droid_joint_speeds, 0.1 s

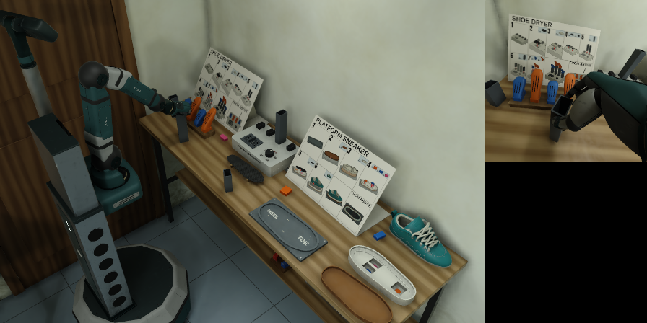R joints -15 0 141 -8 45, 488 154 153, 17 49 -85, 94 -33 0, 26, tips 15 17 124, 15 74 126, 7 44 72. Torso joints 529. Base. Camera -359 -1395 1370, 46 60 -66, 78 -63 -2

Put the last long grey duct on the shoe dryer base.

[-0.03, 0.10, -0.42, 0.75, -1.15, 0.89, 0.000, 0.000, 0.000, 0.000, 0.000, 0.000, 0.000, 0.000, 0.000, 0.000, 0.000, 0.000, 0.00]
